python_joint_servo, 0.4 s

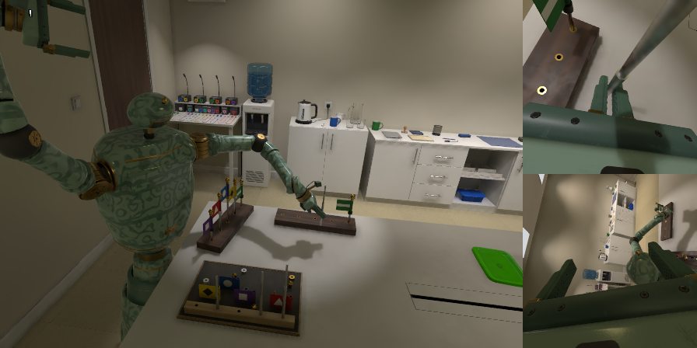R joints 153 42 -35 61 -94 127 -155, 207 -246 894, 25 95 -21, 46 -31 -84, 110. L joints 91 70 -109 90 50 -55 -80, 576 540 136, 59 39 -71, 55 -83 0, 9. Torso joints 308. Base. Camera 1088 -682 901, -53 75 -40, 80 59 3
right.servo_j([2.678, 0.728, -0.619, 1.069, -1.648, 2.210, -2.698])
right.gripper.move(0.110)
left.servo_j([1.590, 1.223, -1.907, 1.574, 0.880, -0.964, -1.395])
left.gripper.move(0.009)
torso.move(0.308)
base.move(0.000, 0.000, 0.000)

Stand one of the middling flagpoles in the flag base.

left.servo_j([1.527, 1.215, -1.922, 1.270, 0.935, -0.654, -1.666])
left.gripper.move(0.000)
